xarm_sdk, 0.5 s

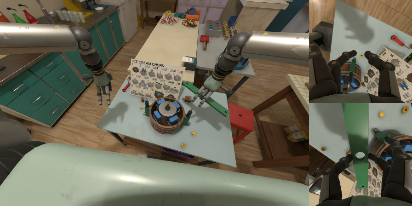R 554 -237 240, -1 2 -100, -74 67 3, 35, tips 0 -28 145, 23 78 145, 0 25 146, -23 78 145. L 501 351 242, -2 0 -100, 98 18 -1, 19, tips 0 19 145, 23 -101 131, 0 -17 146, -23 -101 131. Base. Camera 127 11 736, 55 8 -83, 14 -99 0
right.set_servo_cartesian([554.4, -237.1, 240.2, 178.5, 0.4, -132.2])
right.set_gripper_position(239)
right.move_thumb(0.0, -28.1, 144.5)
right.move_index(23.0, 78.2, 145.0)
right.move_middle(0.0, 25.0, 146.3)
right.move_ring(-23.0, 78.1, 145.1)
left.set_servo_cartesian([501.3, 351.2, 242.4, -179.2, -0.4, 100.1])
left.set_gripper_position(127)
left.move_thumb(0.0, 19.3, 144.7)
left.move_index(23.0, -100.6, 131.0)
left.move_middle(0.0, -17.2, 146.2)
left.move_ring(-23.0, -100.9, 130.7)
base.move(0.0, 0.0, 0.0)

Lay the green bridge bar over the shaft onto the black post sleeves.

right.set_servo_cartesian([517.3, -132.8, 270.7, 178.6, 0.1, -111.6])
right.set_gripper_position(138)
right.move_thumb(0.0, -4.7, 136.7)
right.move_index(23.0, 77.7, 145.3)
right.move_middle(0.0, -9.2, 131.3)
right.move_ring(-23.0, 77.7, 145.3)
left.set_servo_cartesian([501.5, 351.7, 242.5, -179.2, -0.4, 100.1])
left.set_gripper_position(131)
left.move_thumb(0.0, 19.8, 144.6)
left.move_index(23.0, -102.9, 128.8)
left.move_middle(0.0, -17.6, 146.3)
left.move_ring(-23.0, -102.6, 128.7)
